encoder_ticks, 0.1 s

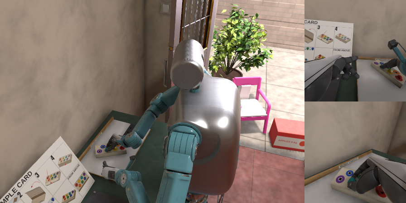R joints 50 14 -88 91 -7 -96 159, 503 -54 52, 58 28 -76, 44 -90 0, 3, tips 16 33 124, 16 58 126, 7 45 63. L joints 4 48 -39 128 3 -41 95, 392 122 104, 17 -68 -71, -97 -24 0, 0, tips 52 -87 90, 16 -56 126, 6 -44 74. Torso joints 319. Base. Camera -14 894 1117, 22 -79 -58, -96 -28 1
2614,2206,1043,3084,1969,961,3859,3,16,33,124,16,58,126,7,45,63,2088,2591,1602,3505,2085,1577,3133,0,52,-87,90,16,-56,126,6,-44,74,319,0,0,2048

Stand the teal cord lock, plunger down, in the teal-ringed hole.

2602,2205,1058,3083,1958,963,3846,6,16,31,124,16,58,126,7,45,64,2089,2592,1601,3505,2085,1577,3133,0,31,-45,80,11,-53,125,6,-44,75,319,0,0,2048
